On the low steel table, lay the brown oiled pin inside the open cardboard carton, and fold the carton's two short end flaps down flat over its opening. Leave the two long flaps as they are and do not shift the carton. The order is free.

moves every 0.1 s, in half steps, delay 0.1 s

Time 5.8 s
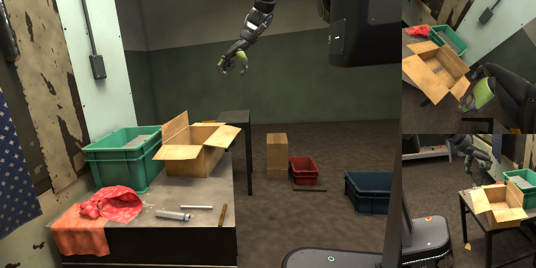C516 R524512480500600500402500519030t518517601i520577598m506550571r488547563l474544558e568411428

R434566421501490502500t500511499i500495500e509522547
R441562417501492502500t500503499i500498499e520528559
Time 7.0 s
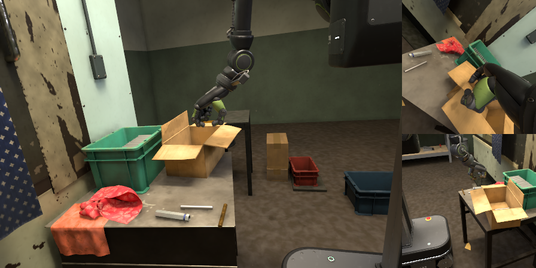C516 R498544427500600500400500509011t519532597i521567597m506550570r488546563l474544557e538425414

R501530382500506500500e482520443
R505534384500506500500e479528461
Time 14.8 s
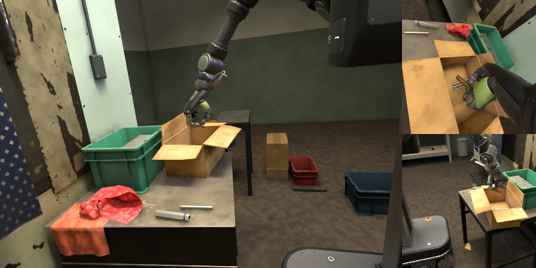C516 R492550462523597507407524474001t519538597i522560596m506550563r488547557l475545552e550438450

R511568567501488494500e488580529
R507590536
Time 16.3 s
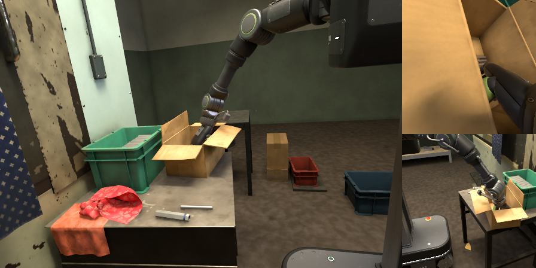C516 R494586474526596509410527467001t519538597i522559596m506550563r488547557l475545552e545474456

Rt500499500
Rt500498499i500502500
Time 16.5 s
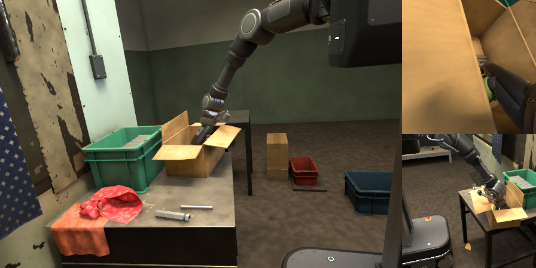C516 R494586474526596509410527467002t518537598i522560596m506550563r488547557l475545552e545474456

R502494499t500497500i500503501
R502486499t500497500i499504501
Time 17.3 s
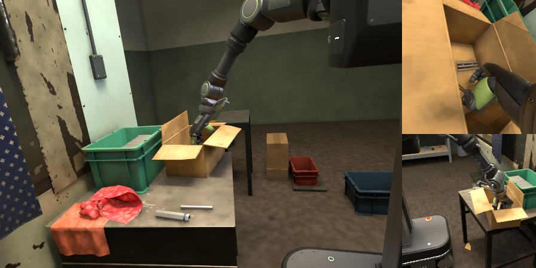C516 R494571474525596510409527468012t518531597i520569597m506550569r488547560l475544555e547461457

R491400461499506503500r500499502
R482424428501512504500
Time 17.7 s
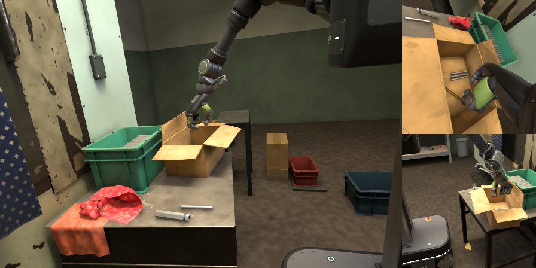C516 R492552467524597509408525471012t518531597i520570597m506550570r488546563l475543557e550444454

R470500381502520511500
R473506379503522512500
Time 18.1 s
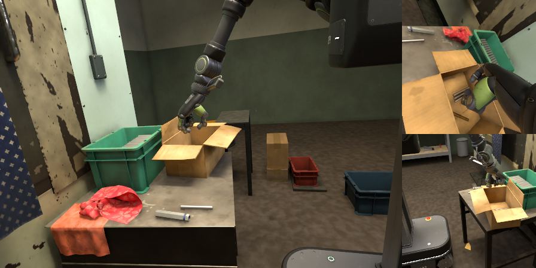C516 R486551446518598508403519484012t518531597i520570597m506550570r488546563l475543558e544437445

R500518387503534519500e470510477
R511522397504536521500e470524484
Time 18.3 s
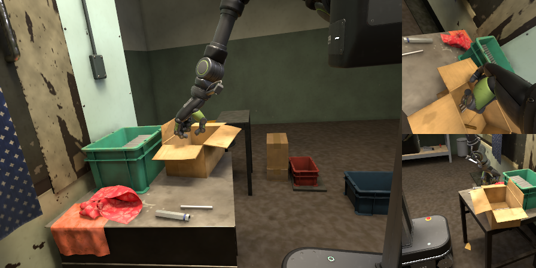C516 R484552434513599507401514494012t518531597i520570597m506550570r488546563l475543558e541436440

R517524410504536521500e466536484
R521526419503536522500e461546480
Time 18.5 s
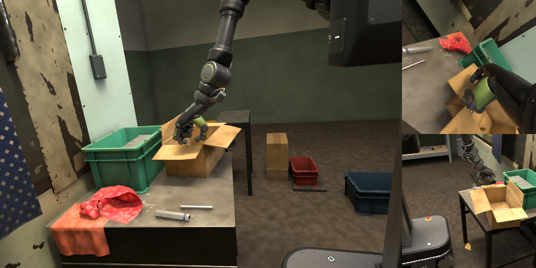C516 R485555424508599507400507506012t518531597i520570597m506550570r488546563l475543558e538438438

R524526424503536522500e456554474
R527528428504536521500e454562466
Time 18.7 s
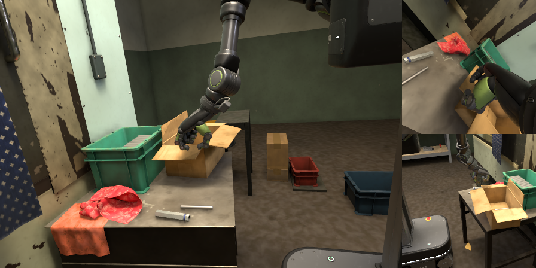C516 R487557416502600507402500518012t518531597i520570597m506550570r488546563l475543558e534442437

R528526429504536521500
R529528431504536521500
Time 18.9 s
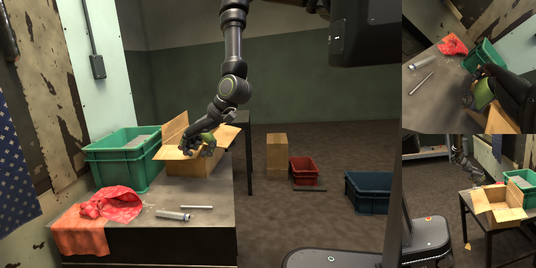C516 R489560409496600509405493530012t518531597i520570597m506550570r488546563l475543558e530448433

R528528429504536521500
R526528430504534521500
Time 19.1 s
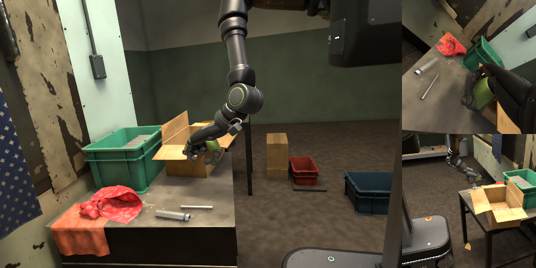C516 R492562403490599511410486541012t518531597i520570597m506550570r488546563l475543558e525455429

R525524436505530518500
R523520447504526517500
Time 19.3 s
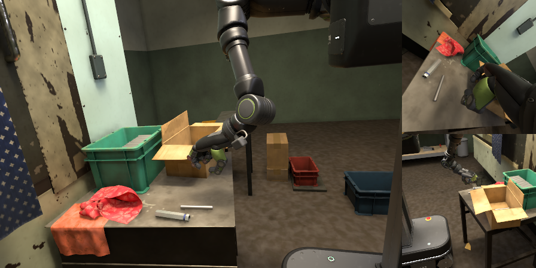C516 R494565396485598514416480551012t518531597i520570597m506550570r488546563l475543558e522463422

R516514463502518511500
R509510477502510506500
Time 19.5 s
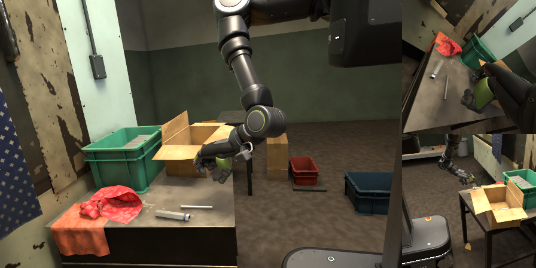C516 R496567391481597517423475558012t518531597i520570597m506550570r488546563l475543558e521469417

R502504489499504503500
R502500496
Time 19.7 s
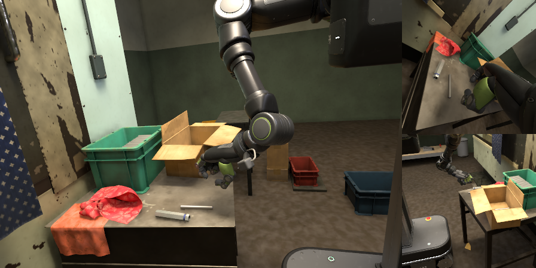C516 R497568388479596518426473561012t518531597i520570597m506550570r488546563l475543558e520473414

hold
hold
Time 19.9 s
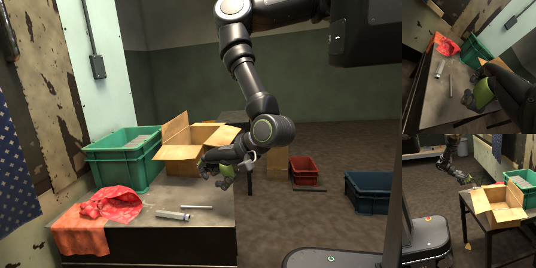C516 R497569388479596518426472562012t518531597i520570597m506550570r488546563l475543558e520473413

hold
Rt503502501i500502502m500500501
Rt519511503i499517507m499500512r500499506l500500501
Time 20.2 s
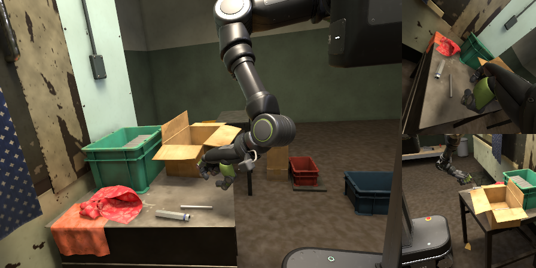C516 R497568388479596517426472562012t518531597i520570597m506550570r488546563l475543558e520473414

Rt535526497i501538505m498525536r499508527l499501511
Rt538540485i503550494m498567534r496542542l492520532
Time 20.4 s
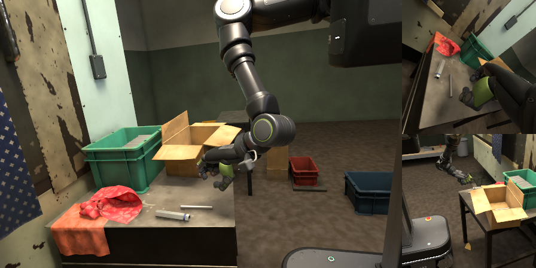C516 R497568388479596517426473562012t529536600i520579603m506549578r488545567l474543559e520473414

Rt522547473i506540487m499583510r494577524l485554528
Rt501542472i507522488m500564488r495578496l482565507
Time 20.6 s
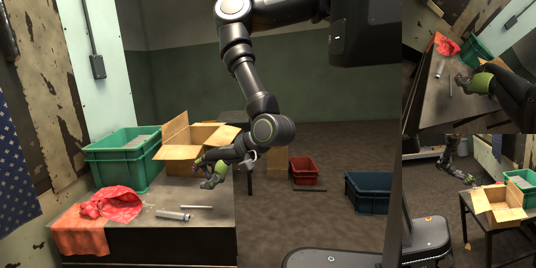C516 R497568388479596517426473562026t559560592i521614601m504590612r486566602l472551582e520473414

Rt489526482i506508494l489550488
Rt492510493i504506494m501510492
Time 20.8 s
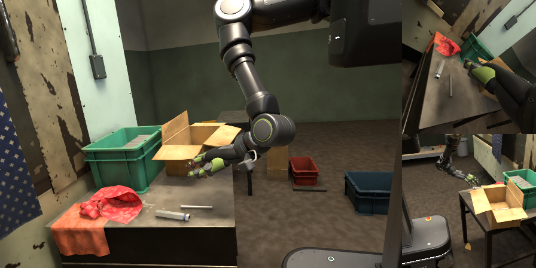C516 R497568388479596517426473562026t562587573i526626592m504632599r482622597l458599588e520473414

Rt495504498m500505495l501507493
R497510502501500502500t498502499m500504496r500502498l501503497
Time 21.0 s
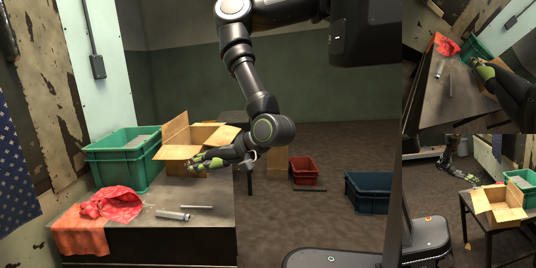C516 R497568388479596517426472562024t555593569i528629590m505637595r482631589l457611579e520473414

R491526508505500504500
R485548517507500507500i500501499
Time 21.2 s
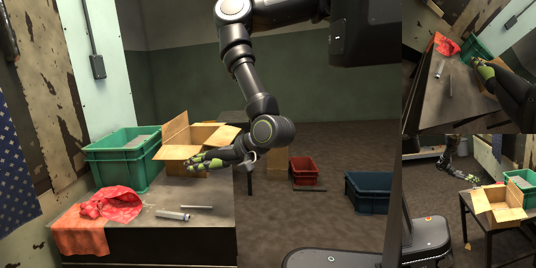C516 R497570388478596518426472562025t555594569i529631588m505639592r482632587l458613577e520473413

R480564528509500511500
R473566539508500512500
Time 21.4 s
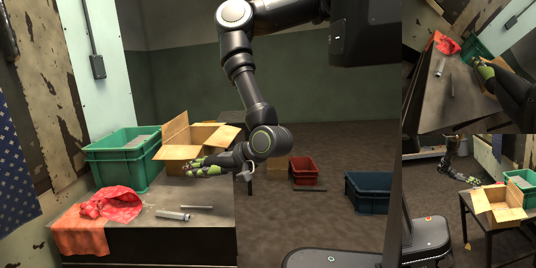C516 R495575390476595521427468561025t554594569i529632587m505640591r482633587l458613577e520477412

R468552550505500508500
R466522554
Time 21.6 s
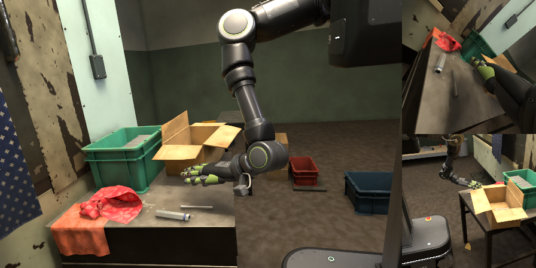C516 R492581394472593523428464560025t554594569i529632587m505640591r482633587l458613577e521482410

R470492549500500500500
R478458531498500497500
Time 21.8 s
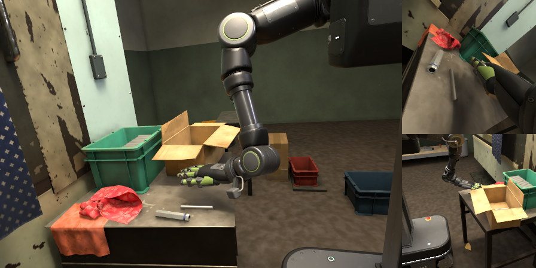C516 R489583400471593524429463560025t554594569i529632587m505640591r482633587l458613577e522484411

R490430511497500495500
R498412501493500493500
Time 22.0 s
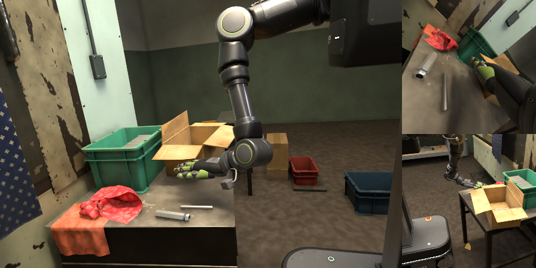C516 R487579403473593523428464560025t554594569i529632587m505640591r482633587l458613577e521480414

R503408505492502491500
R509412521490502488500
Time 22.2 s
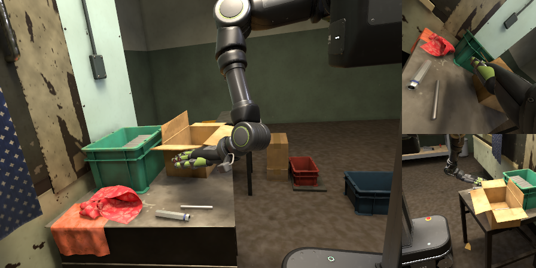C516 R487570402475595520427468561025t554594569i529632587m505640591r482633587l458613577e521472417

R515420538487500484500e531408568
R521432553486500483500e546414580
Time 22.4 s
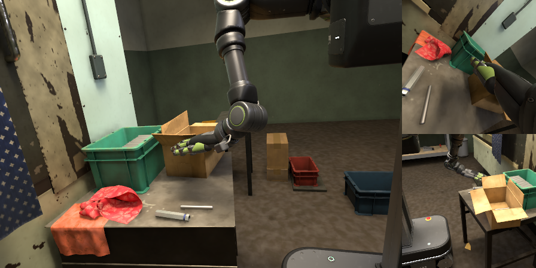C516 R488562405479596517427473562025t554594569i529632587m505640591r482633587l458613577e522463422

R525446567486500483500e557424582
R525466574487500484500e560442573
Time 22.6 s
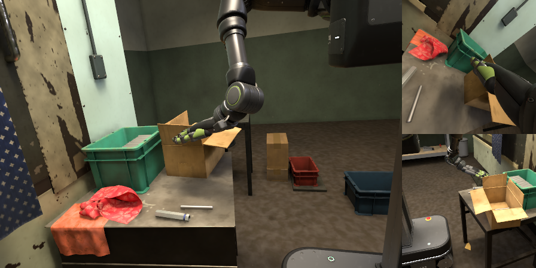C516 R490556410484598512425480563025t554594569i529632587m505640591r482633587l459613577e526454430

R521486579490500485500l500500499e557458565
R517506580492500488500
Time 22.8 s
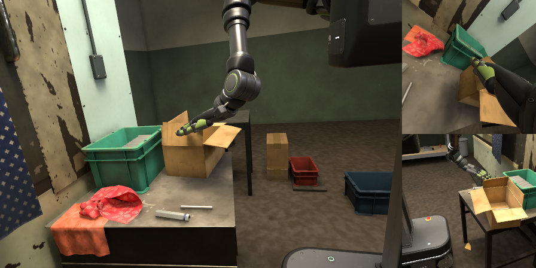C516 R493553417489599508424487564025t554594569i529632587m505640591r482633587l458613577e532448437

R513522575493500490500
R513532556495500492500
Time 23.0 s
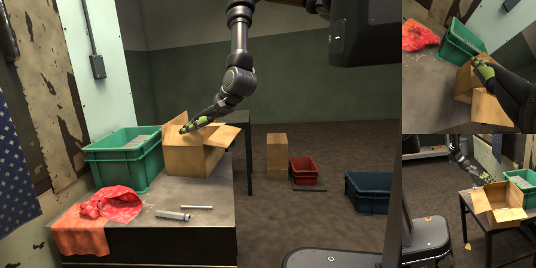C516 R494554425493600506423491564025t554594569i529632587m505640591r482633587l459613577e537446443

R515538526l500500501
R516538502l500500501
